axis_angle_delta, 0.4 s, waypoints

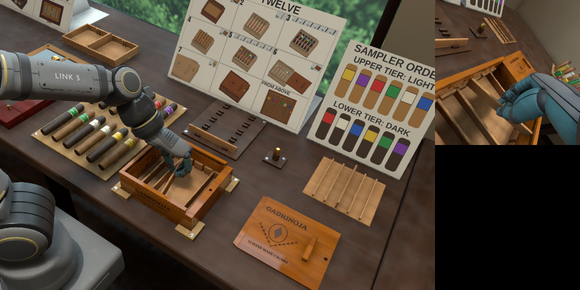R 336 -114 50, 0 0 -100, 18 -98 0, 0, tips 13 33 104, 20 45 105, 6 45 105. Base. Camera -89 -425 656, 63 33 -71, 53 -85 8

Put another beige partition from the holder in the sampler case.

position: 0.0 0.0 -0.3; rotation: -0.10 -0.11 -0.99 7.2; thumb: 0.1 0.9 -0.3; index: -0.1 -0.5 -0.2; middle: -0.1 -0.6 -0.3
